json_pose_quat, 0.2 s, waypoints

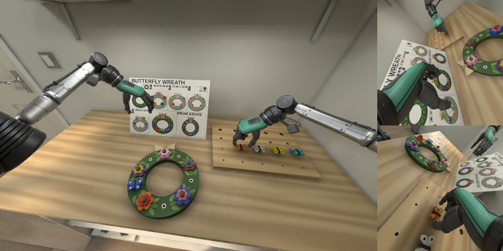R 538 -212 66, -1 1 -100, 7 100 1, 30, tips 15 16 124, 15 78 125, 6 44 74, -10 40 66, -21 39 60. L 620 251 178, 0 0 -100, -14 99 0, 78, tips 15 0 124, 21 -93 125, 4 -93 125, -12 -93 122, -27 -91 108. Base. Head 3 32. Camera 147 5 482, 78 4 -63, 5 -100 -1
{"right": {"position": [0.538, -0.212, 0.066], "rotation": [0.003, -0.036, -0.999, -0.003], "gripper": 0.030, "thumb": [0.015, 0.016, 0.124], "index": [0.015, 0.078, 0.125], "middle": [0.006, 0.044, 0.074], "ring": [-0.010, 0.040, 0.066], "little": [-0.021, 0.039, 0.060]}, "left": {"position": [0.620, 0.251, 0.178], "rotation": [0.002, -0.072, 0.997, 0.000], "gripper": 0.078, "thumb": [0.015, 0.000, 0.124], "index": [0.021, -0.093, 0.125], "middle": [0.004, -0.093, 0.125], "ring": [-0.012, -0.093, 0.122], "little": [-0.027, -0.091, 0.108]}, "base": [0.000, 0.000, 0.000], "head": [0.050, 0.550]}

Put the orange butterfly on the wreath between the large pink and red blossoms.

{"right": {"position": [0.539, -0.212, 0.056], "rotation": [0.003, -0.036, -0.999, 0.001], "thumb": [0.015, 0.017, 0.124], "index": [0.015, 0.076, 0.125], "middle": [0.006, 0.044, 0.075]}, "left": {"little": [-0.027, -0.095, 0.107]}}
